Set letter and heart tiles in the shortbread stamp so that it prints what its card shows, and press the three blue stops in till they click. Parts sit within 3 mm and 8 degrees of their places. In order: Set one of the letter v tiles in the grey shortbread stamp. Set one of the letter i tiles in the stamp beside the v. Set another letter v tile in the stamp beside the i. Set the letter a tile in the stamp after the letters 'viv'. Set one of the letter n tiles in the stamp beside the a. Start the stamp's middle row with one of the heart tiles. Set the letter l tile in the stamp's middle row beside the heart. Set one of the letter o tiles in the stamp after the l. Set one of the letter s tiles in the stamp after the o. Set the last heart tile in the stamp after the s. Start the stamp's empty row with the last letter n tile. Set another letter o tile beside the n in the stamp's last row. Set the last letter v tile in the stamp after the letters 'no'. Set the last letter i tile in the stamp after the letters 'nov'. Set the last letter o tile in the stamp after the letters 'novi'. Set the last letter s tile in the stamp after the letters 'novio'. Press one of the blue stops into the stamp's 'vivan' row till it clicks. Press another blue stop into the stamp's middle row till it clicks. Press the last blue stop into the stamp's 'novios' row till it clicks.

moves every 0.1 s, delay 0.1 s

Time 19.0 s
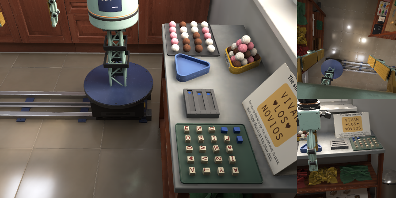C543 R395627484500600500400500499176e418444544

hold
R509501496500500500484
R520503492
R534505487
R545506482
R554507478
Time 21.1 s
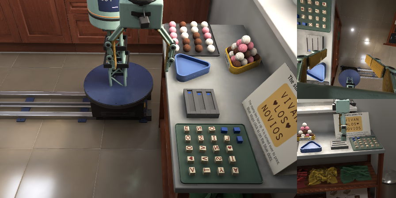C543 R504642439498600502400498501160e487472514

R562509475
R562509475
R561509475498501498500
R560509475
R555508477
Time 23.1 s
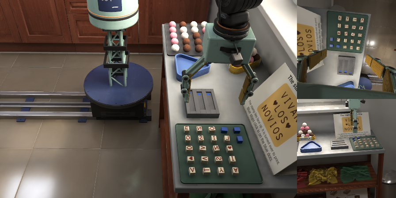C543 R555654411499600501400499504152e513510500

R489530448499503500460
R490531452498503500460
R491527459498503499460
R493523468498502499460
R496518479497501499460
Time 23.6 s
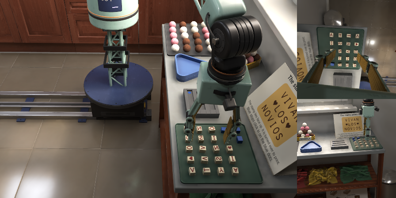C543 R549668387499600503400499509081e509546487

R499510489497500499460
R500505496497500500473
hold
hold
hold
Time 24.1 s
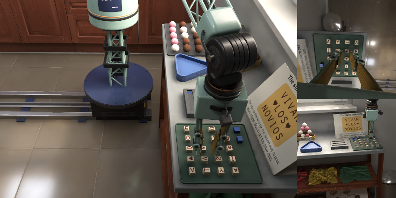C543 R549672383500600500400500509032e509548487

hold
R499507499500501500494
R499513499
R499516499
R500511500
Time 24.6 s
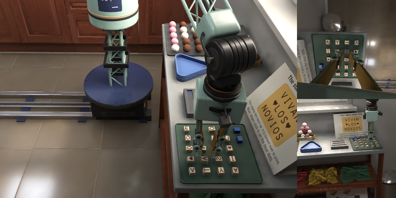C543 R548676383500600500401500510026e509552486

R500507500
R500504500500500500484
hold
hold
hold
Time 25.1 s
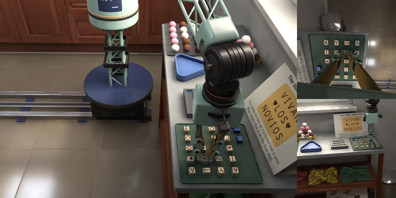C543 R548678383500600500401500510019e509553486

R500499500
R500491500
R501481501
R502475509
R504477520500499500500
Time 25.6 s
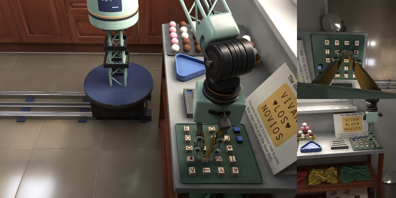C543 R548673383500600500401500510019e509545487

R508481532500498500500
R511486543501497500500
R513493553502497501500
R514497559502497501500
R515499561502496501500
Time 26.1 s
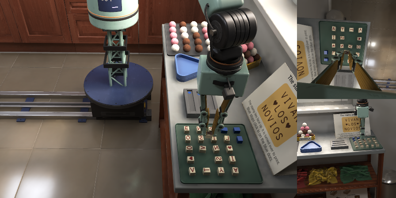C543 R554666405501600498400501506019e514514499

R515500562503496501500
R514502557503496501500
R512504549503497501500
R509506535503498500500
R506506522
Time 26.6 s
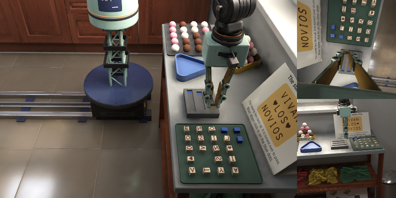C543 R561667434500600498400500500019e522499510

R503505510503499500500
R501504503
hold
hold
hold
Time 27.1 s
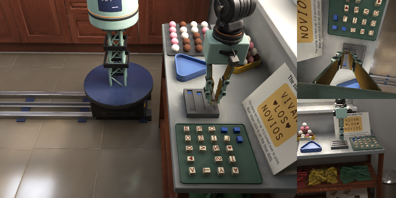C543 R562669438500600500400500499019e522500510

hold
R500505499
R500509498
R500511498
R500508499
R500507499
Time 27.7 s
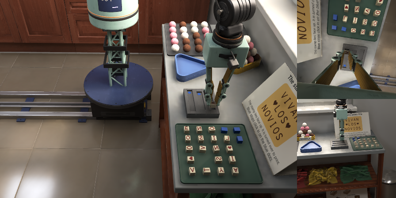C543 R562672438500600501400500499019e523503509

R500505498
R500504498
R500502499
hold
hold
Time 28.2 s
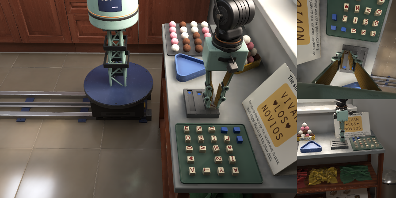C543 R562674437500600500400500499019e523504508

R500500500
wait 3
R500500500500500500510
R500500500500500500505
hold
hold
R500498500
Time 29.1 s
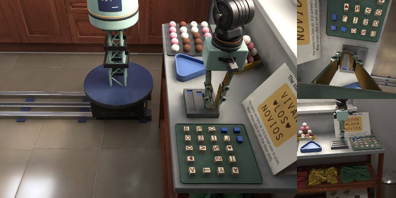C543 R562674437500600500400500499024e523504508

R500493500
R500488496500497500500
R501486488500491500500
R502488477500482500508
R503491464499472500500
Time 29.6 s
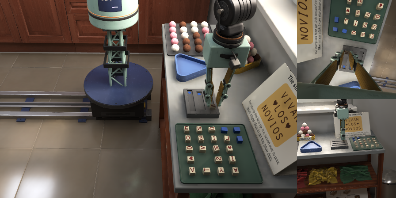C543 R563669434500600500401500489024e522503508

R504494455499465500500
R504498452498462500500
R505501452498461499500
R505502452497462499500
R505503451496462500500
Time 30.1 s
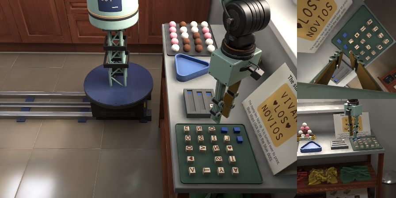C543 R565667410501600500429500429032e520521498

R505504452496462500500
R505506456496465499500
R504509460496469499500
R503510466496474499500
R503513473496480500500
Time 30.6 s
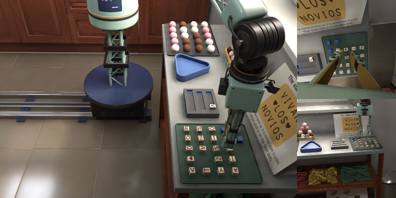C543 R566669387501600498487498401032e519550490

R502513483497488500500
R502510492
R501506496
hold
hold
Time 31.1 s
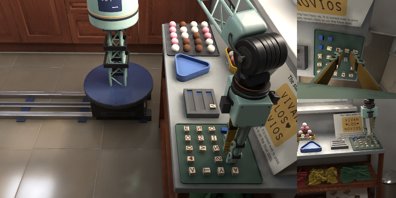C543 R567673381502600496502496400032e518561489

hold
R501506500500500500494
R501511500
R500513499
R500509499
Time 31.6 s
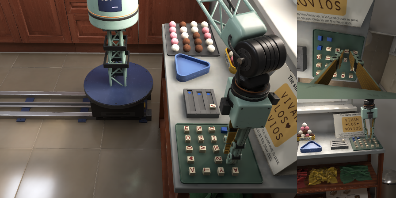C543 R567677381502600496501496400026e519564489

R500505499
R500504500499500500484
hold
hold
hold
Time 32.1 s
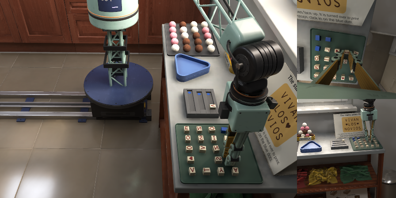C543 R567679381502600495501495400019e519564489

R500498500
R500490500
R500481502500501500500
R499475510501508499500
R498476520501515499500
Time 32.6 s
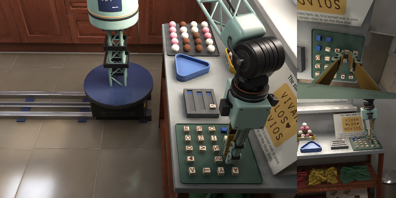C543 R567673381502600495499495400019e519554490

R497481531501522500500
R497486538502527500500
R496493542503530501500
R495495547504533501500
R496498549503535500500
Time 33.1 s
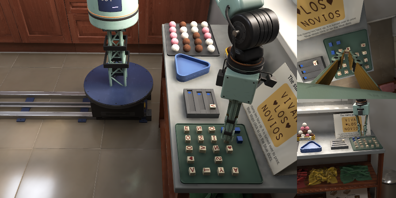C543 R566666400502600494453495412019e520521499

R496500550503536500500
R496500550503536501500
R496502551504537501500
R496503551503537501500
R495504549503535501500
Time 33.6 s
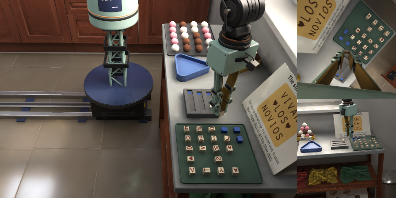C543 R564666428499600495407498462019e523501509

R496505538503528501500
R498505525503519501500
R500506512503509501500
R500505503
R500503499501500500500
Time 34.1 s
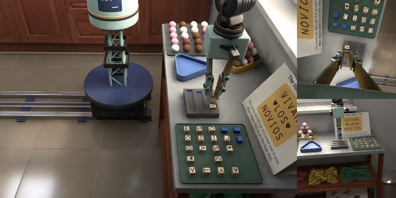C543 R562669443497600497400497499019e525497513

hold
R500500500
hold
hold
R500504500
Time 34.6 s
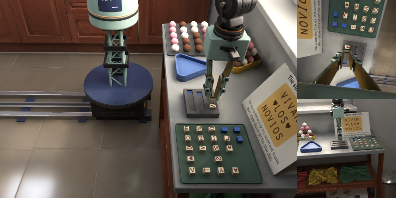C543 R562669442498600498400497499019e525497513

R500508500
R500510500
R500509499
R500506498
R500505498
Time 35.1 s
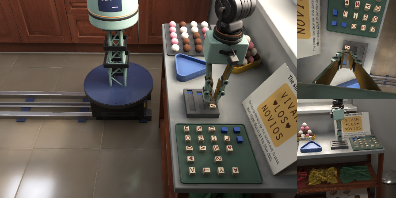C543 R562673442497600498400497499019e525500511

R500503499
R500503499
hold
hold
R500500500500500500510
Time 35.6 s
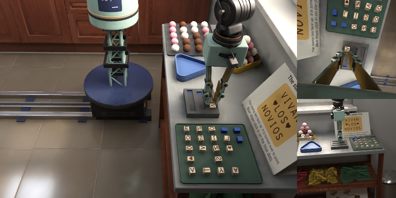C543 R562675442497600498400497499019e525501511

R500500500500500500505
hold
hold
hold
hold
